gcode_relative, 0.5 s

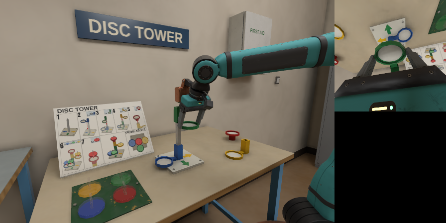R 336 345 203, 37 7 -93, -19 98 0, 82. Camera -235 631 369, 93 -31 -18, -32 -95 -2

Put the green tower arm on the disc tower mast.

G91 G1 X0.5 Y0.5 Z-68.4 A0.0 B0.0 C0.0 S68.1
